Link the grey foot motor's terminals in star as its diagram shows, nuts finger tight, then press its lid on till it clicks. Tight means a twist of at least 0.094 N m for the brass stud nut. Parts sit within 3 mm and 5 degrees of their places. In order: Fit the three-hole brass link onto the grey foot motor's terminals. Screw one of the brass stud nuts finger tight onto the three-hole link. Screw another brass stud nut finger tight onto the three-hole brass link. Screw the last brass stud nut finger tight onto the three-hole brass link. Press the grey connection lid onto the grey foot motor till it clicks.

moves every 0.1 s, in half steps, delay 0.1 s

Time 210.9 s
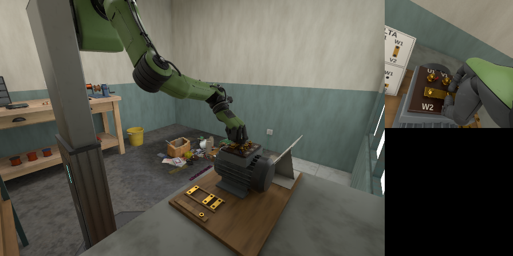C518 R539572407512599494546489412004t517533606i518560608m506544563r490543556e467505386

R493490495496488500500t500496501i499506500m500499505r500498504
R490490494496486502500t500497500i499504500m500498507r500499505
R490492494496486502500m500499507r500499505
R494494496498488501500m500500506r500499506
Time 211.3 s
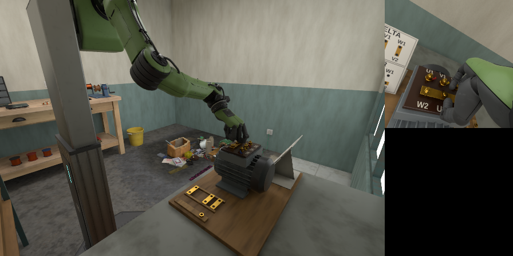C518 R537570406512599492555487417011t517528606i517566608m506543569r490541561e466502382

R496496497498492501500m500501504
Rm500501503
R500500500500498500500r500500501
hold
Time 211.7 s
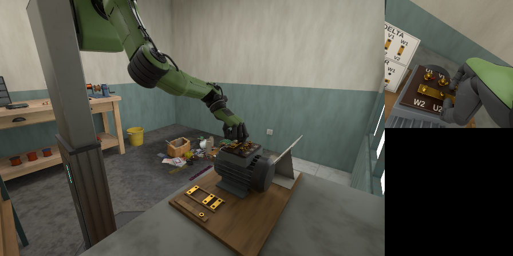C518 R537569406512599492558486420012t517528606i517566608m506544574r490540565e466501381

hold
R503500501499484503500i500499499
R506502504496464506500t500503499i500497498m500500499
R509502504491438509500t500501500i500499500m500500501
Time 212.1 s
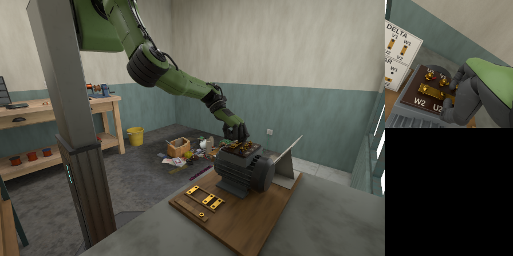C518 R537570406512599492564486424011t517528606i517566607m506544574r490540566e466500380

R512504505488418511500t500503499i500497499m500500499
R510504506484410513500t501506498i501495498m500500497r500500497
R507506505483412511500t500502501i500498501m500500501r500500501
R504504503482424509500t500502502i500497502m500500502
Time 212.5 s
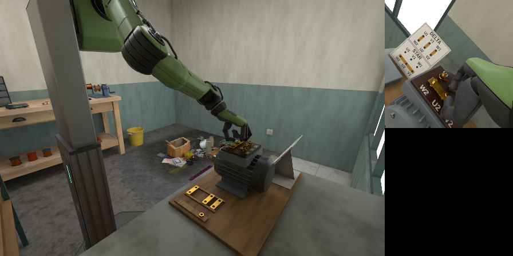C518 R539570406509599488595488471004t518533605i518561606m507544572r490540564e466491372

R501504502485438505500t500501501i500497501r500500502
R501504502488456504500t500502500i501495500
R500504500490470503500t500503500i501495500
Rt500498500i500495500
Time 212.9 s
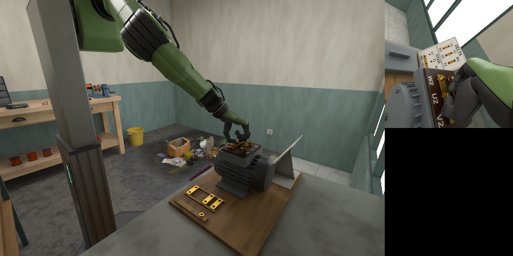C518 R540571407511598481599492514002t517534607i519558608m507544574r490540566e469483367

R499502498500500500500t500503498i500496498m500500499r500500499
R499504498504512500500m500500498r500500498
R497504499508522498500m500500498r500500498
R497502499512538496500t501504498i501496498m500500498r500500498
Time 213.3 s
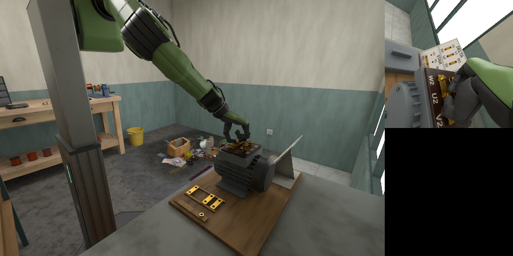C518 R540571407510598482599491510002t517534606i518558608m507544572r490540565e469484368

R497502499515554495500m500500498r500501498
R497502499517568494500t501505498i501494497m500500498
R498502501518578491500m500500498r500500498
R498502501518586491500t501506497i501493496
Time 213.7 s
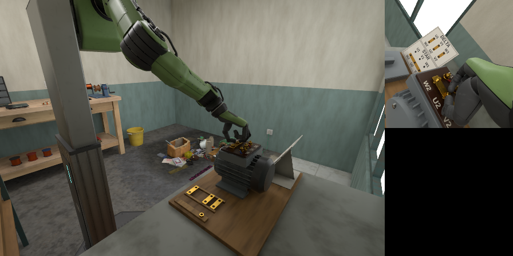C518 R539571407509599490593488466002t517534606i518558608m507544570r490541562e466492372

R498502501515588490500m500500499r500500499
R498502501514590488500t502507497i502492496m500500499
R498502501513590486500
R499502503511590486500t502508496i502491495m500500499r500501499
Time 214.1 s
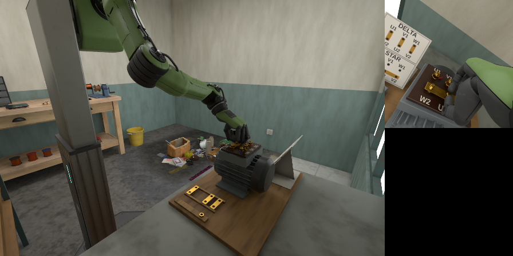C518 R539571407512599494556488418001t517534606i519558608m507544569r490541561e466503384

R502502504510588484500
R502502504508584480500t502510496i501489494m500500499r500500499
R502500504504580478500
R502500504501568479500t503511495i502488493m500500499r500500499
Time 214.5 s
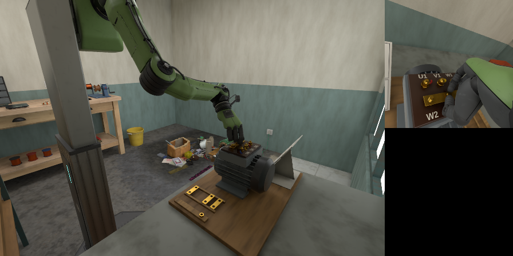C518 R539571407520597490500490401001t516535606i518558608m507544568r490541560e471509397

R502502504500556482500
R504500503500540487500t504513494i501486492m500500499
R504500500499528489500t503510495i497489493r500500499
R503500501499518494500t501503498i498495497r500500499
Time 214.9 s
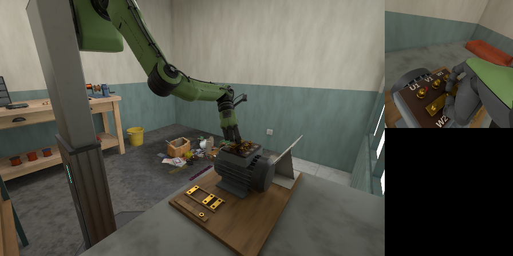C518 R539571407526595483470491405001t515535606i520558609m507544567r490542559e474510403

R501500502499508498500t501500500i502500500m500500501r500500501
R498500501501486506500t501498500i504501500r500500501
R496498497500464513500t501496500i502503500
R495496494499436521500t500494500i500507500m500500501r500500501
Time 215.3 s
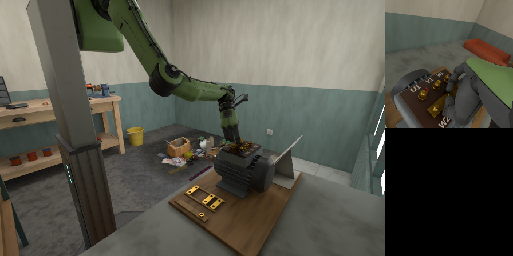C518 R539571407524596485479490403004t515533606i522559609m507544568r490542560e473510401

R493492490495418525500t501495501i498507500m500500504r500499503
R491492491492410524500i497505499m500500505r500499505
R490492494490414521500i497502499
R494494496491432513500t501500500m499500503r500500503
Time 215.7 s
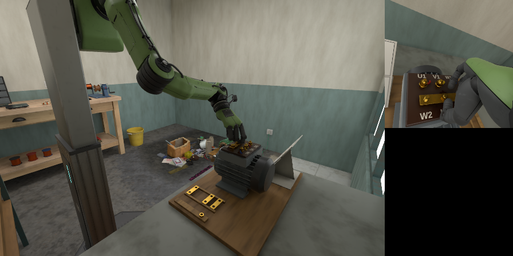C518 R537570406514599492539487409012t516528607i519566608m507544572r490541564e467504386

R497496499495454507500i498500500
R498500501497476504500
hold
hold
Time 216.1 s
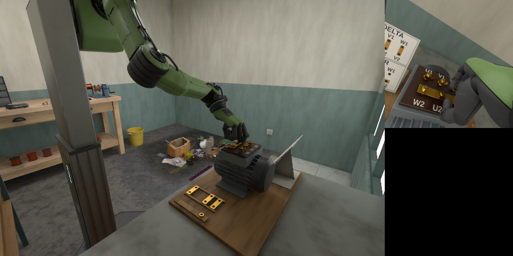C518 R537569405512599492558486420012t517528607i517566608m506544574r490541566e466501380

hold
R504500503499484503500t500502499i500498499
R508502503496464506500t501505498i501496498m500500499r500500499
R511502504491438509500t500502500i500498500m501500500r500499500
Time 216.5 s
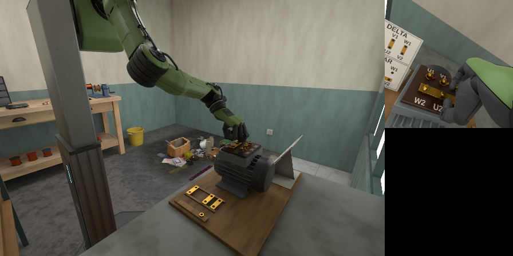C518 R538570406511599492567487427009t517530606i518565607m506543574r490541566e466499378

R512504505488420511500t501504499i501496499m500500498r500500499
R510504506484410513500t500497501i500501501m500500501r500500501
R507506505483412511500t500501501i500497501
R504504503484424508500t500502501i500496501
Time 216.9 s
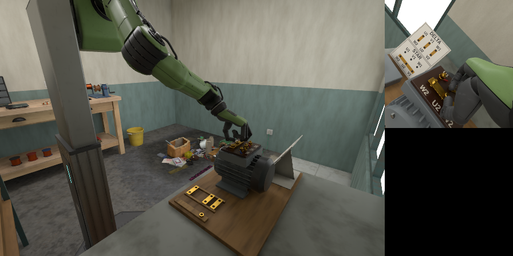C518 R540571406509599487597488479007t518531606i518563608m506543574r490540566e467489370

R501504502486438507500t500504500
R500504500487454505500t500504500i501495500
R500504500490470503500i501495500
Rt500498500i500499500
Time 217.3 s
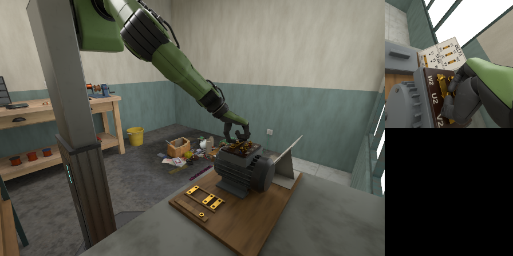C518 R540571406511598481599492515002t518534607i519558609m506543574r490540566e469483367

R500502500500500500500t501505496i501493495m500500499r500500498
R500502500504512500500t502513492i503486491m500500497r500500497
R498502501508522498500t502518489i504482487r500500497
R497502499512538496500i504482488m500500497r500500497
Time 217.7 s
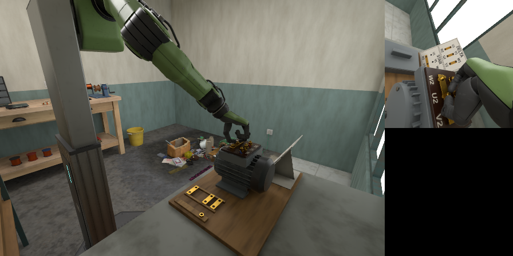C518 R540571407510598483599491509002t517534606i518558608m506543572r490540563e468484368

R497502499515552495500t503519489i504481488m500500497r500500497
R497502499517568494500m500500497r500500497
R497502499516578492500i504480487m500500497r500500497
R497502499516586492500
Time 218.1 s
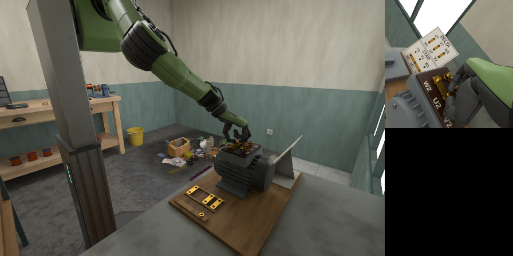C518 R539571407509599489593488466001t513534606i519558608m506544568r490541560e466492372

R498502501515588490500t508519488m500500497r500501497
R499502503514588488500
R500502504513588486500i504482488m500500497
R500502504512590485500m500501498r500501499
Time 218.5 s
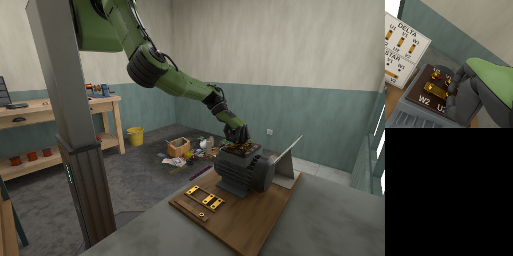C518 R539572406511599494556488418000t513535606i519557608m506544565r490541557e466503384

R503502505509590482500
R505500506506584481500
R510498506504578478500
R513496507503568479500
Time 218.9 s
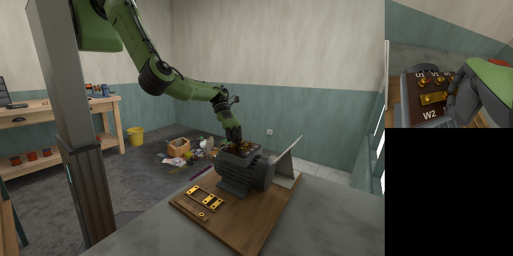C518 R538572407520598490500490401000t513537604i519555607m506544563r490542556e470509396

R513496507502554481500
R512496505500538487500
R513496504499526489500t508515492m500501499r499501500
R513496504501516493500t508510496i503490492m500500502r500500502
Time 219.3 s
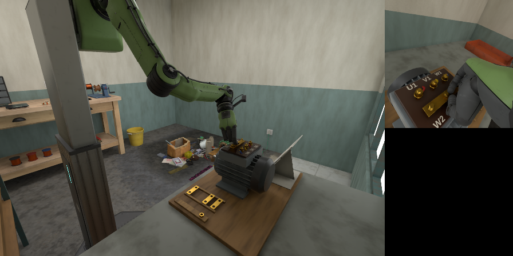C518 R538572407525595483470491405000t511538604i519555608m506545563r490543556e473511403

Rt506502499i501498497m500497504r500499505
R510496502502488504500t506492502i499510500m500499509r501496507
R509496500502464513500t505489503i498512500m500500508r500498507
R506494495499436521500t506489503r500500505
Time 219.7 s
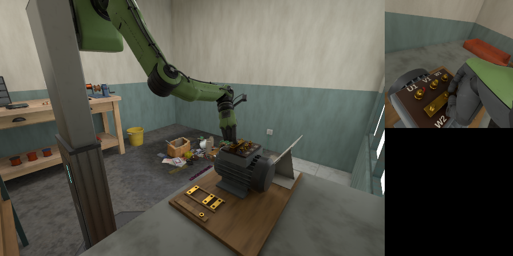C518 R539571407524596485479490403006t514532606i518563608m506543571r490539563e473510401

R498494492496418527500t504494501m500500502
R491492491492412524500t502499500i500500499m500500502r500500501
R488492495492416520500i500499500m500500501
R492494497493432513500
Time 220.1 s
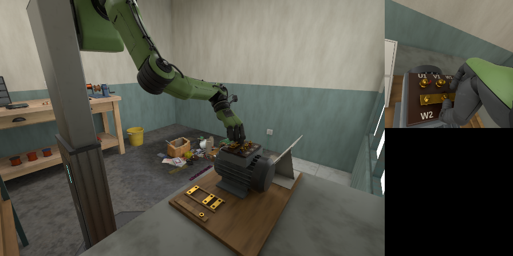C518 R537570406514599492538487408013t518527607i517567607m506543574r490540566e467505386

R497496499493452508500
R500500500497474504500
hold
R498500501500500500500
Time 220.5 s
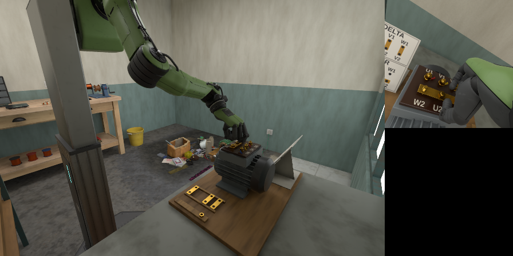C518 R537570405512599492559487420012t518528607i517566608m506543574r490540566e466501380

hold
hold
R504502503500494500500t500501500
R506502504499488503500t500503499i501497499r500500499
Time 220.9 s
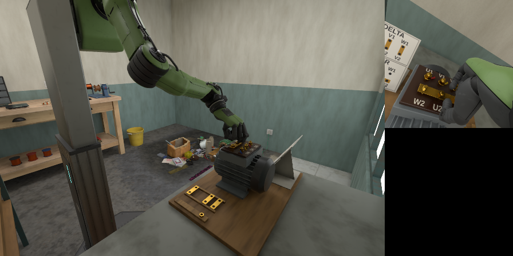C518 R537570406512599492559487421012t518528607i517566608m506543574r490540566e466501380

R510504506497480504500t500502500i500498500r499500500
R513504509498474505500t500503498i501496498m500500499r500500499
R510506506498470505500t499500500i500500501m500501500r500500501
R504506503496470505500t500502499i500497499r501500500
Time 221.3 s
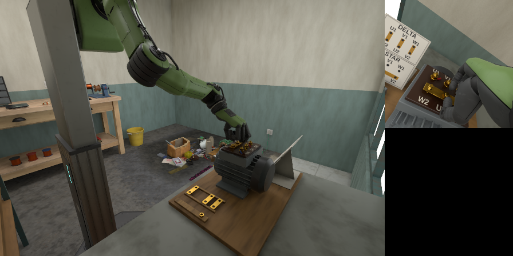C518 R539571407510599492572487432008t517531606i518563607m506543573r490540565e466499379

R500506500497474504500t500501501i500498501m500500501r500500501
R500506500499482503500t500504500i500495500
hold
R500502500t500503500i501495500
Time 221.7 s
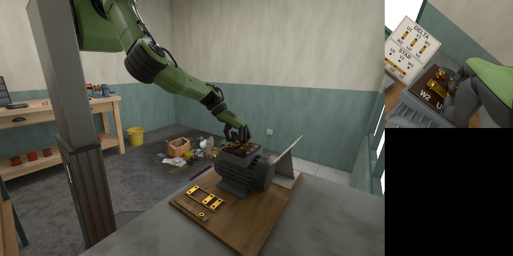C518 R539572407509599492581488442003t517534606i518559608m506543574r490540566e466497377

R500500500500500500500t500502500i500495500
Rt501501498i501497498m500500499r500500499
Rm500500498r500500498
Rm500500497r500500497
R499500503500502500500t500504499i500495499
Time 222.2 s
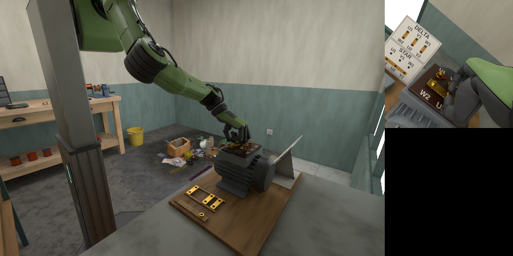C518 R539572407509599492581488442002t518534605i519558607m506544572r490540564e466497377

Ri500495498m500500498r500501498
R500500500500502500500t500505499i501494498
R500500500500502500500t501505498i501493497m500500499
R498500501502506499500t501506498m500500499r500500499
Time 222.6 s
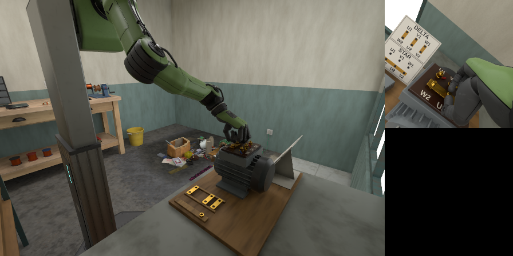C518 R539572407509599492580488441002t517534606i518558608m507544570r490541562e466498377

R498502501502512499500t501507497i502492496m500500498
R498502501502516499500r500500499
R498502501504518498500t502508496i502491495r500500499
R498502501504520498500
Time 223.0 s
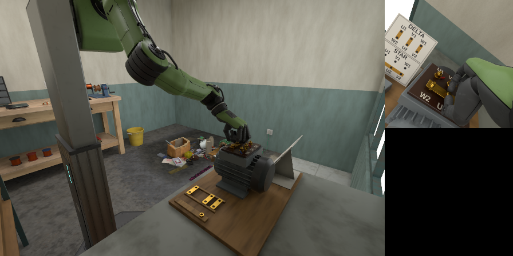C518 R539572407509599493574488434001t517535606i519558608m507544569r490541561e466499379

R499502503503524496500t502509496i501490495m500500499r500500499
R499500503503526496500i501489494
R498500501503524496500t502510495i501488494r500501499
R498502501503524496500
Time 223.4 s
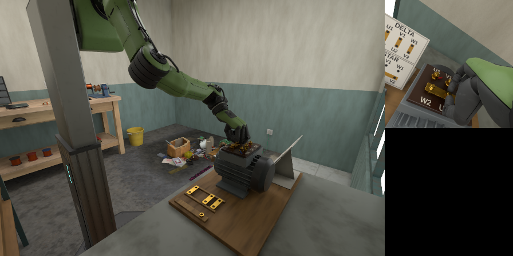C518 R539572407510599494563488423001t516535606i519558608m507544568r490541560e466501382

R498502501503526496500t504511494i503487492m500501499r500500499
R498502501504528495500
R498502501504530495500t505513493i503486491m500500499r500500499
R499502503504532494500
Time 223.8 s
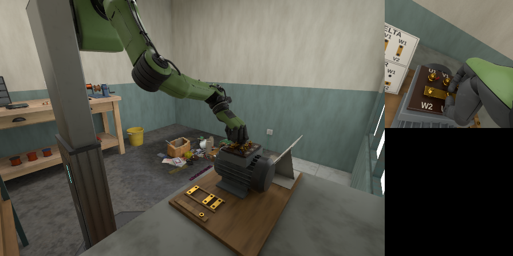C518 R539572407513599494546489412002t515534606i519559608m507544567r490542559e467505386

R501500502504534494500t505514493i503485491m500500499r500501499
R501500502504536494500
R502502504503536492500t504512494i502488493
R504502503t501504498i501496498
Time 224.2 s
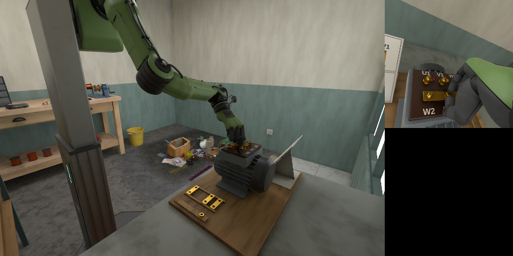C518 R539572407516598493523489403002t515534606i518558608m507544566r490542558e469507392

Rt500499500i500501500m500500501r500499501
R503500501498496501500t500498500i500502500
R502496499499490503500t500496501i500504500
R495494496496478505500t500495500i500505500
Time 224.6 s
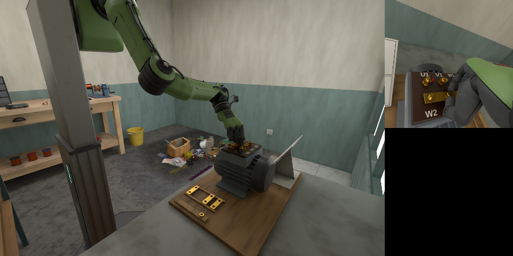C518 R539572407516598493522489403004t515533606i518560608m507544567r490542559e469508392

R492492493495466507500t501496500i499506500m500499503r500499503
R489490492493458508500t502497500m500499505r500499505
R492492493495456507500t502499500m500500505r500499505
R496494496496466504500m500500504
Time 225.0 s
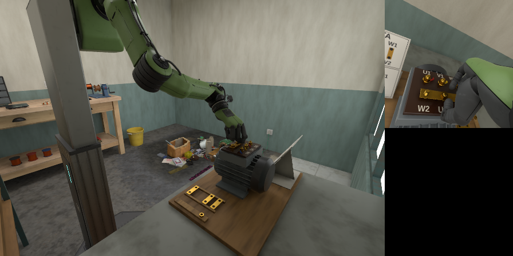C518 R537570406513599492549487414012t516528606i517566608m507543571r490540564e466503384

R497498499497478504500t501500500r500500502
R498498501499488503500
R498500501m500500501
R498500501500500500500
